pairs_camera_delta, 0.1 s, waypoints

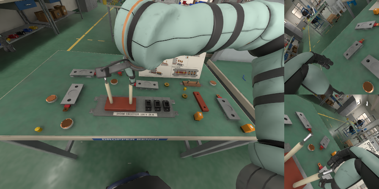R -39 -58 331, -4 57 82, -27 -80 53, 33, tips 13 17 104, 19 63 105, 5 61 105. L -410 -110 265, -9 65 75, 8 76 -64, 74, tips 13 4 104, 20 -83 105, 5 -83 105. Base. Camera 395, 9 -65 -76

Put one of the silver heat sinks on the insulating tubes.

R: position x=+64 y=-47 z=-34 rotation rx=-0.7 ry=-0.3 rz=+0.1 grip=-1 thumb thumb_x=+0 thumb_y=-1 thumb_z=+0 index index_x=+0 index_y=+0 index_z=+0 middle middle_x=+0 middle_y=+0 middle_z=+0 | L: position x=+24 y=-27 z=+95 rotation rx=+0.6 ry=-1.0 rz=-1.0 grip=+1 thumb thumb_x=+0 thumb_y=+1 thumb_z=+0 index index_x=+0 index_y=+0 index_z=+0 middle middle_x=+0 middle_y=-1 middle_z=-1 | base forward=+0 left=+0 turn_left=+0.0
